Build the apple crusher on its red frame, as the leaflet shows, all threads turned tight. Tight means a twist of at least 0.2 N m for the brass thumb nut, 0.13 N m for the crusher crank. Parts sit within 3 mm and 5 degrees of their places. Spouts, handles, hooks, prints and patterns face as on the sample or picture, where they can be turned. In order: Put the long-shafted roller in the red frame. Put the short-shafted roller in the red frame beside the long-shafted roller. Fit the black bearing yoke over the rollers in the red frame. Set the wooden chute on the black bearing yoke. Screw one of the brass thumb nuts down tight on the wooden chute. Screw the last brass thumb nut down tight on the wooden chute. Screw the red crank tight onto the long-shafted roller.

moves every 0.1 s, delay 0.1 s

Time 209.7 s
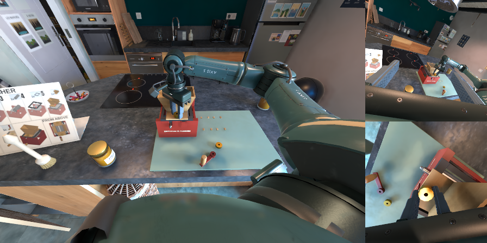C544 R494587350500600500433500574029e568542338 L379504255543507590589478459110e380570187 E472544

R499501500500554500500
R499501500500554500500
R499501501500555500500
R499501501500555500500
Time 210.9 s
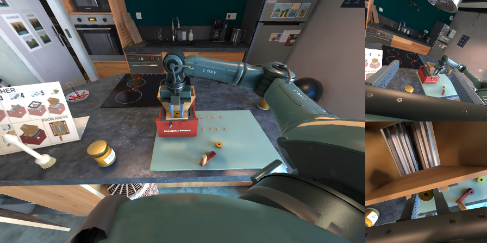C544 R494587350500600500598500479029e568542338 L379504255543507590589478459110e380569187 E472544

R500501502500554500500
R500501502500555500500
R500501502500555500500
R500501501500550500500
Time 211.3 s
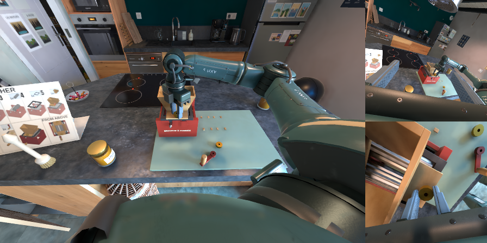C544 R494587350500600500552500415029e568542338 L379503255543507590589478459110e380569187 E472544

R500501501500532500500
R500501501500512500500
hold
hold
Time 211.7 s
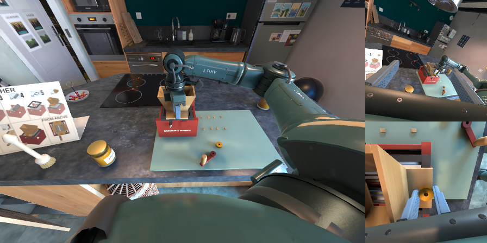C544 R494587350500600500526500403029e568543338 L379503255543507590589478459110e380569187 E472544

R500501501500508500500
R501501501500515500500
R501501501500512500500
hold
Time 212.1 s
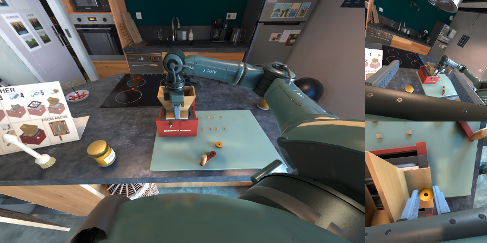C544 R494587350500600500512500401029e568543338 L379503255543507590589478459110e380569187 E472544

hold
R500501501500498500510
R500501501500493500506
R500500501500475500500
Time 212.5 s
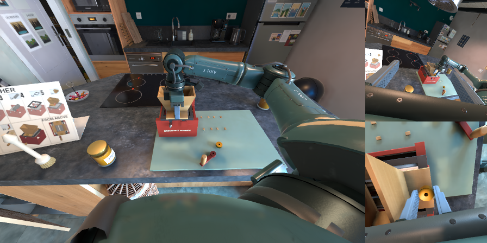C544 R494587350500600500514500401036e568543338 L379503255543507590589478459110e380569187 E472544

R500500500500456500500e501496500
R500500499500447500500
R500500499500445500500
R500500500500445500500
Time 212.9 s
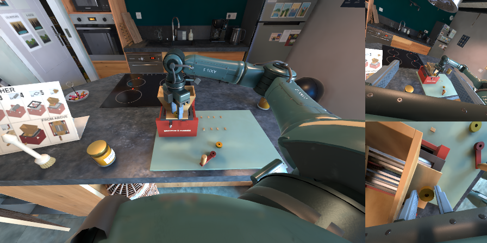C544 R494587350500600500576500435035e568542338 L379503255543507590589478459110e380569187 E472544

R500500500500445500500
R500500500500446500500
R500500500500445500500
R500500500500444500500
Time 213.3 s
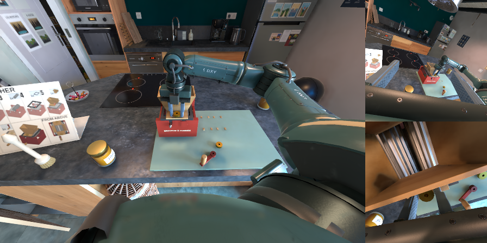C544 R494587350500600500599500511035e568542338 L379503255543507590589478459110e380569187 E472544

R500500500500448500482
R500500500500466500500e501495500
R500500500500488500500
R500500500500516501500
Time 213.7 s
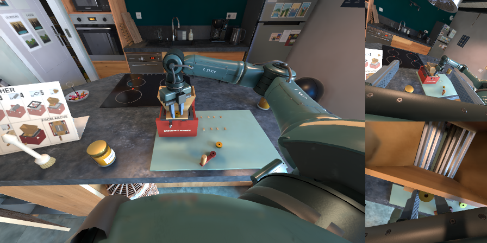C544 R494587350500600500582500557029e568542338 L379503255543507590589478459110e380569187 E472544

R500500500500538500500
R500500500500548500500
R500500500500550500500
R500500500500551500500
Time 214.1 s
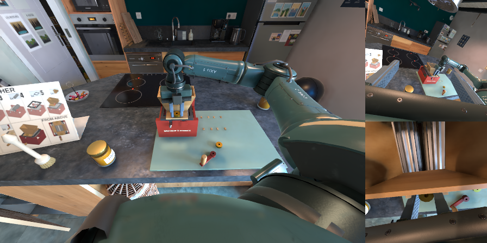C544 R494587350500600500600500497029e568542337 L379503255543507590589478459110e380569187 E472544

R500500500500547500500
R500500500500530500500
R500500500500511500500
hold
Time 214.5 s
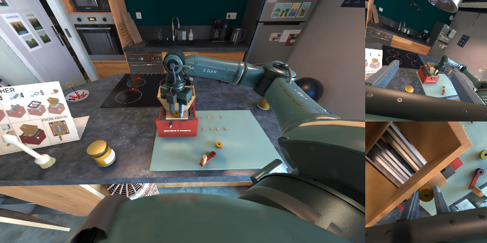C544 R494587350500600500589500455029e568542337 L379503255543507590589478459110e380569187 E472544

hold
R499500500500515500500
R499500501500526500500
R499500501500520500500
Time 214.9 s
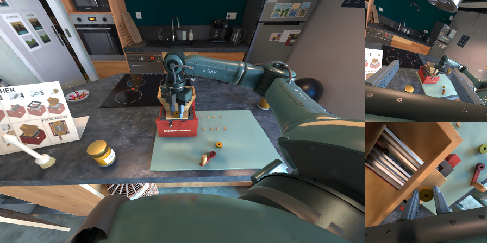C544 R494587350500600500583500444029e568542337 L379503255543507590589478459110e380569187 E472544

hold
hold
hold
R499500500501516500500
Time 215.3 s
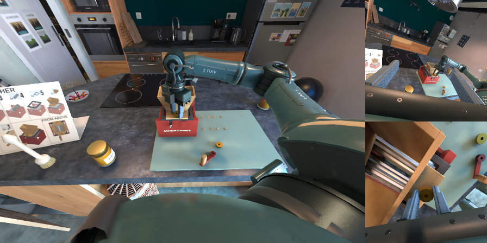C544 R494587350500600500576500435029e568542338 L379503255543507590589478459110e380569187 E472544

R499500500501527500500
R499500501500521500500
hold
hold
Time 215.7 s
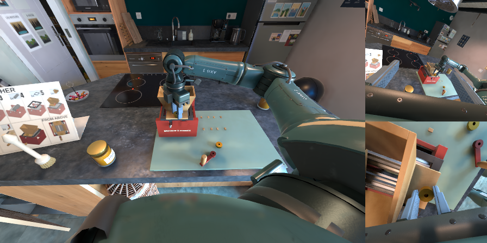C544 R494587350500600500558500418029e568542338 L379503255543507590589478459110e380569187 E472544

R499500501500501501510
R499500501500501501506
hold
hold
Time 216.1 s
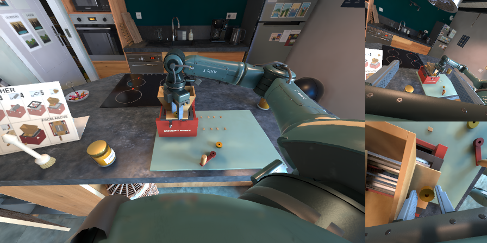C544 R494587350500600500557500418035e568542337 L379503255543507590589478459110e380569187 E472544

hold
hold
R500488499500498499500
R500476497500493499500
R502473494500484500500
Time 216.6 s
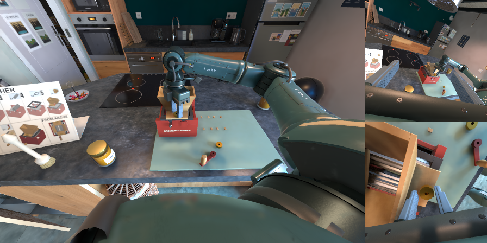C544 R494582350500600500560500420035e567540338 L379503255543507590589478459110e380569187 E472544

R506478490500475500505
R515491490500471500500
R523504491500470500500
R528512491500469500500
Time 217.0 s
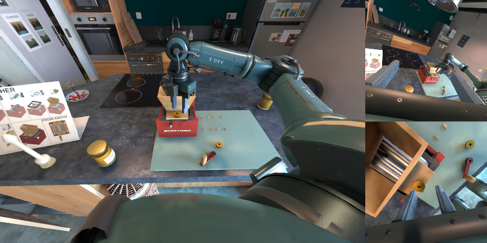C544 R500578346500600500587500450040e573539336 L379504255543507590589478459110e380569187 E472544

R530514491500469500500
R530515491500470500500e532502486
R529515491499470500500
R530515491499470500500
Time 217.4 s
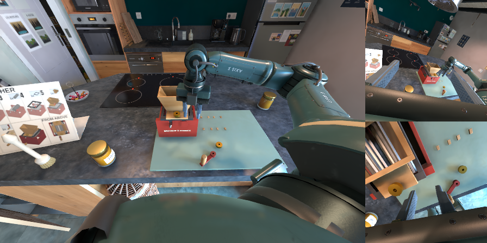C544 R512584342500600500600500493040e586541330 L379503255543507590589478459110e380569187 E472544

R530515492500469500500
R530514492500469500500
R529514491500470500500
R529515491500470500500
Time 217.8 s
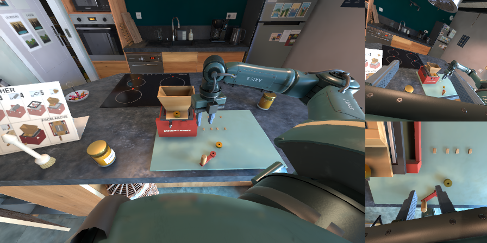C544 R525590339499600500593501537040e599542322 L379503255543507590589478459110e380569187 E472544

R529515492500469499500
R526515492500470499500
R523517493500470500500
R519518495500469500500
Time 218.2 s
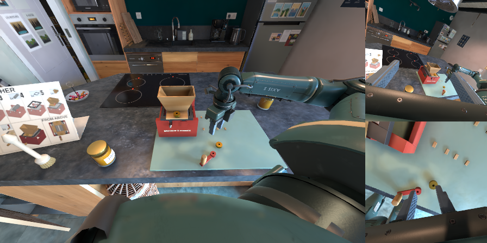C544 R537597335500600500567500574040e609542312 L379503255543507590589478459110e380569187 E472544

R515519496500469500500
R510520497500470500500
R507521498500471500500
R505519499500475500500
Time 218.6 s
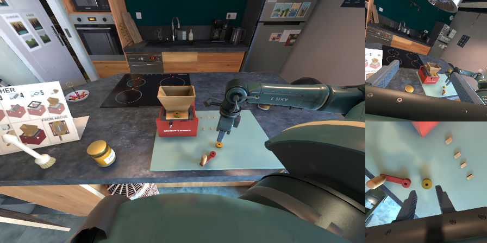C544 R541606334500600500528500596040e612542308 L379503255543507590589478459110e380569187 E472544

R503515499500480500500
R501508500500489500500
hold
R499500500
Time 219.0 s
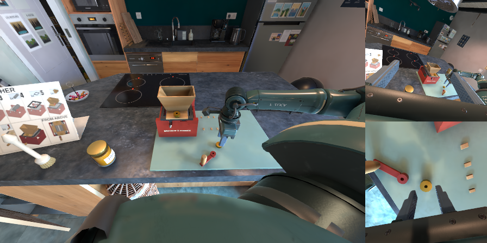C544 R542610334500600500510500599040e612542307 L379503255543507590589478459110e380569187 E472544

hold
R500501500
R500507500500502500500
R501513500500505500500
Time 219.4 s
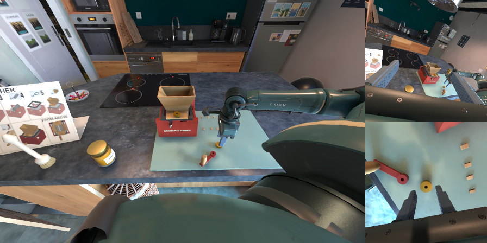C544 R542611334500600500511500599040e612543308 L379503255543507590589478459110e380569187 E472544

R501517499500505500500
R501519499
R500516500500501500500
R500511500
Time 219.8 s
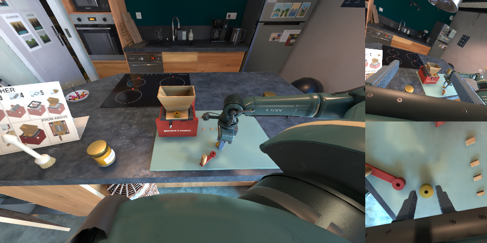C544 R543618334500600500516500599040e611544308 L379503255543507590589478459110e380569187 E472544

R500506500
hold
R500500500
R500500500500500500477
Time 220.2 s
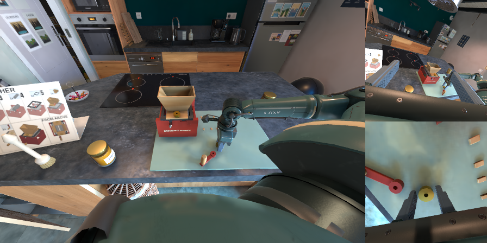C544 R542620334500600500516500599040e611544309 L379503255543507590589478459110e380569187 E472544

hold
hold
hold
hold
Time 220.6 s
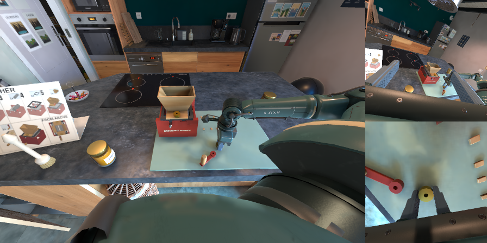C544 R542620334500600500516500599028e611544309 L379503255543507590589478459110e380569187 E472544

hold
R500486500500497500500
R500472502500492500500
R499464511500484500500
R498463524500477500500
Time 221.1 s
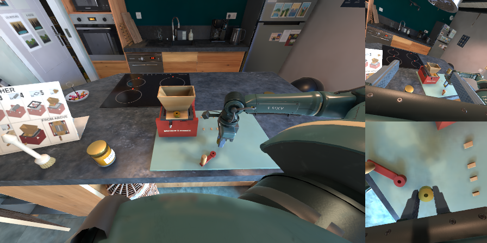C544 R542610336500600500504500600028e612543308 L379503255543507590589478459110e380569187 E472544

R497469538500473500500
R496477548500473500500e483500521
R495481552500474500500e479499524
R494481553500473500500e478498524
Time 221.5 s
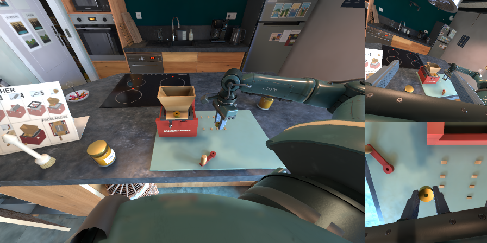C544 R541599355500600500465500594028e605543316 L379504255543507590589478459110e380569187 E472544

R491481551501472500500e472500526
R486480550501470500500
R479480545501470500500
R471478541501469500500
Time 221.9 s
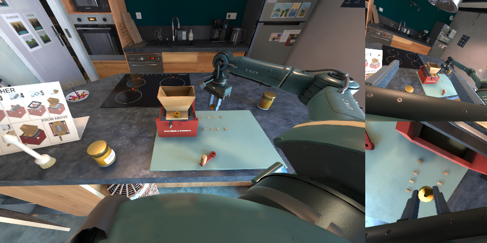C544 R534591375500600499429500571028e592542327 L379504255543507590589478459110e380569187 E472544

R463478535501469500500
R458479528501471500500
R453479523501471500500
R451481518501472500500
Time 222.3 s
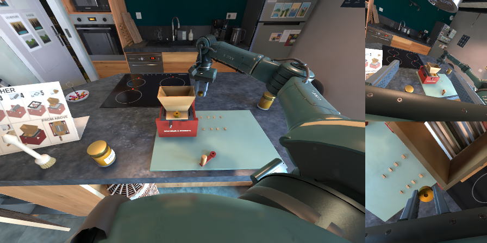C544 R517581388500600499406500533028e571539337 L379504255543507590589478459110e380569187 E472544

R450483515501473499500
R452486513501472500500
R460498508501470500500
R471511503500470500500
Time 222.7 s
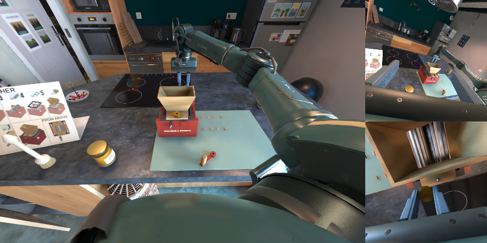C544 R497576393500600500400500492028e549535340 L379504255543507590589478459110e380569187 E472544

R484518499500475500500
R494519497500481500500
R499513498500490501500
R500504499500497501500
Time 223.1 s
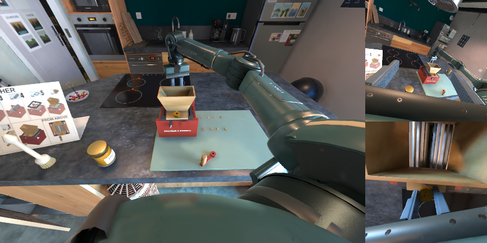C544 R492583392500600499407500464028e545538340 L379504255543507590589478459110e380569187 E472544

hold
hold
R500503500
R501506501501500499500
